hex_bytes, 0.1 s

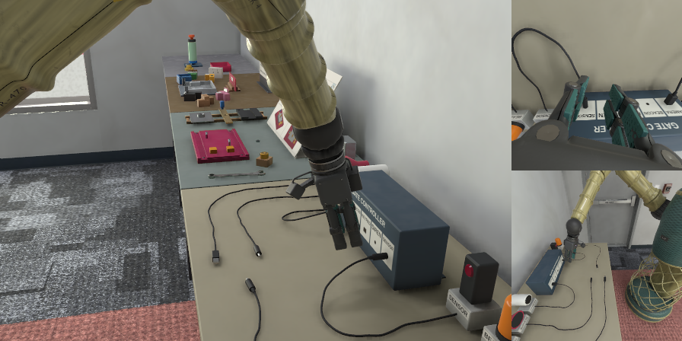R 171 454 817, 29 95 10, 9 -13 99, 38. Base. Camera 557, 0 37 93, 100 1 0

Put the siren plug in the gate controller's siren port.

87A8347CD7B17A38C0A87800800800
